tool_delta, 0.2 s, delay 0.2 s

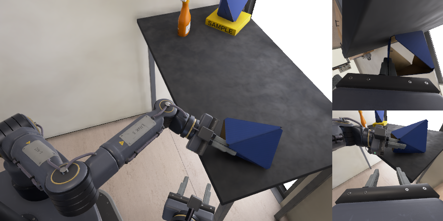R 82 658 270, 30 42 86, 94 0 -33, 50. L 191 652 372, 89 26 -38, 46 -43 77, 1. Base. Camera 1483, 0 78 62, 100 0 0

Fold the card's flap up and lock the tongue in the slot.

R500500500500500500500 L501500500500500500516 B500500500
